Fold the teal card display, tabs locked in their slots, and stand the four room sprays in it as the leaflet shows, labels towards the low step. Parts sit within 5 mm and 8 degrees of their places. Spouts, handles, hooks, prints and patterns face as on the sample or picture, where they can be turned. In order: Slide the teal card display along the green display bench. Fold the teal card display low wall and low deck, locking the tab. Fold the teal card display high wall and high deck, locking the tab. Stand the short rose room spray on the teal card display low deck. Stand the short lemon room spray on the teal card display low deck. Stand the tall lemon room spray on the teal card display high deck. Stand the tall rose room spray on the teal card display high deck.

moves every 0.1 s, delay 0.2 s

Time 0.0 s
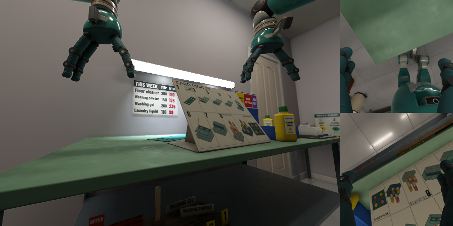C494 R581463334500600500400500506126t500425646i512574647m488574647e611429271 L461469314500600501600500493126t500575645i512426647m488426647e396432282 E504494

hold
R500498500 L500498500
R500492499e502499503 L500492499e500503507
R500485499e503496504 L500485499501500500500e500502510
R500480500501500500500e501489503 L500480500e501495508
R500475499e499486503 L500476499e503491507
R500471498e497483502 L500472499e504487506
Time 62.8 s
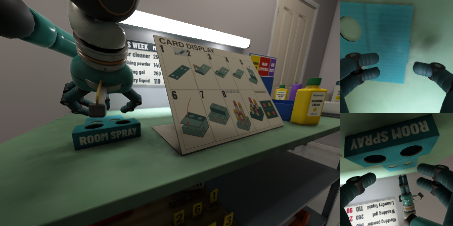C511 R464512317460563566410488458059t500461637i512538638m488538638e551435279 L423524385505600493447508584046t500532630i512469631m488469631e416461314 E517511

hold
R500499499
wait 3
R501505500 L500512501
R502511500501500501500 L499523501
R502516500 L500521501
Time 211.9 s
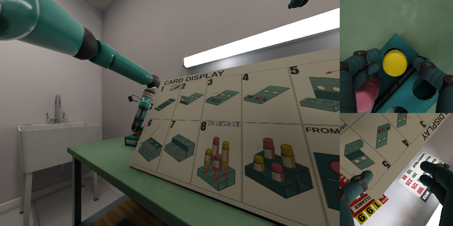C500 R562461290493556583449427545073t500454646i512544646m488545647e614431183 L462515386467594492476500597049t500533645i512468647m488468647e434447334 E540500

L507451508503509504500
L507450512504512505500e515483496
L506450515505515506500e517481495
L506452518506516506500
L505455521507516506500
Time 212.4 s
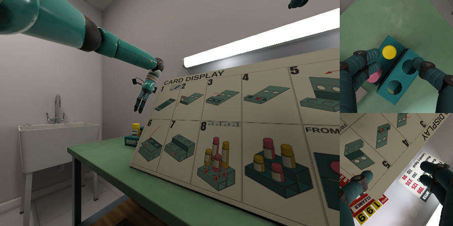C500 R562461290493556583449427545073t500454646i512544646m488545647e614431183 L466489391461592503492494599049t500533645i512468647m488468647e440438332 E540500

L504458523508516506500
L503460525508516505500
L502462527508516504500
L502465528508517504500
L501468528508517504500
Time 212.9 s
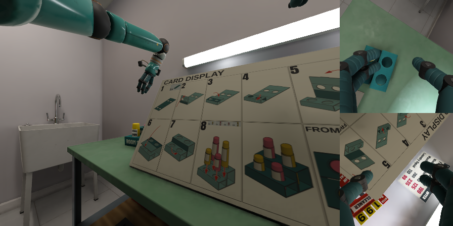C500 R562461290493555583449427545073t500454646i512544646m488545647e614431183 L468465404457586527523481596049t500533645i512468647m488468647e448431330 E540500

L500471529509516503500
L499473529509516502500
L498476527509517502500
L498479526509517501500
L497482525509516500500
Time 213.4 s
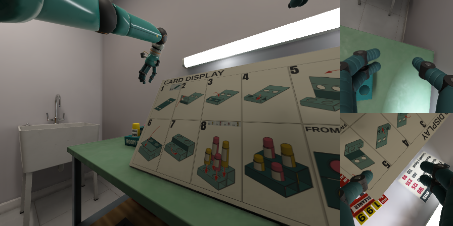C500 R562461290493555583449427545073t500454646i512544646m488545647e614431183 L468448420465578552552470580049t500533645i512468647m488468647e451429329 E540500

L496484523509516500500
L496486521509516500500
L495489518509516499500
L494491515508513499500
L493492513506509499500
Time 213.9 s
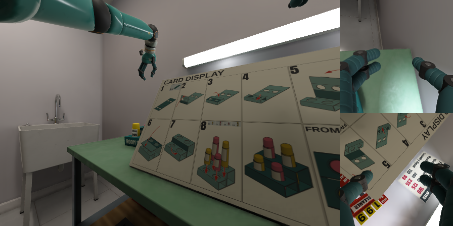C500 R562461290493555583449427545073t500454646i512544646m488545647e614431183 L467439433483567572573459555049t500533645i512468647m488468647e444430329 E540500

L496496508503505499500
hold
L500500500
hold
hold
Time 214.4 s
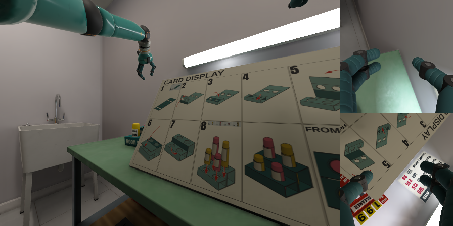C500 R562461290493555583449427545073t500454646i512544646m488545647e614431183 L465436437493562578578454543049t500533645i512468647m488468647e441431329 E540500

B500498500
B500495499
B501492499
B501489498
B501486498
B501483497
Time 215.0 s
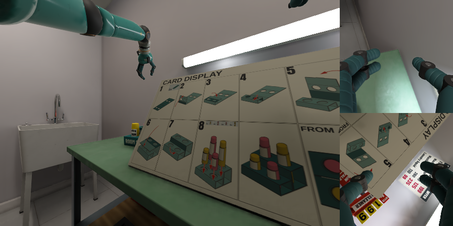C500 R562461290493555583449427545073t500454646i512544646m488545647e614431183 L465436437493562578578454543049t500533645i512468647m488468647e441431329 E540500

B501480497
B501478496
B502475496
B502473496
B502470495
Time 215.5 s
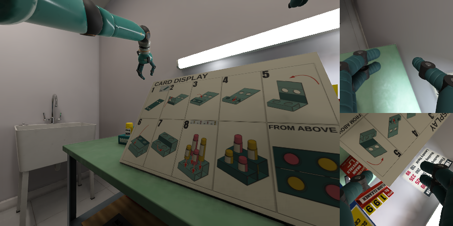C500 R562461290493555583449427545073t500454646i512544646m488545647e615431182 L465436437493562578578454543049t500533645i512468647m488468647e442431329 E540500

B502468495
B502466495
B502465494
B502464494
B502463494
